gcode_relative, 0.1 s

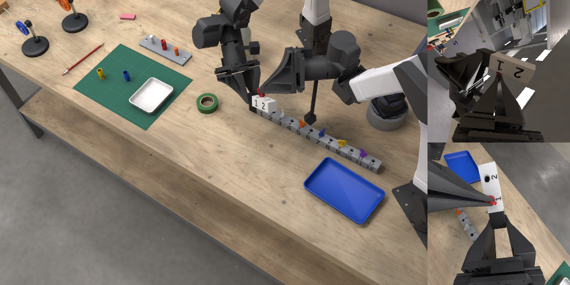R 346 -82 145, 8 74 -67, 94 16 29, 24. L 321 -62 185, 97 -24 5, 17 81 57, 3. Camera 573 644 1070, -9 -56 -82, -95 29 -10

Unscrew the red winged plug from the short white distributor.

T1 G91 G1 X-2.5 Y0.6 Z-1.9 A0.2 B1.6 C-1.9 S14.4
T2 G91 G1 X-0.8 Y0.5 Z-1.5 A-0.7 B-1.6 C2.8 S32.5
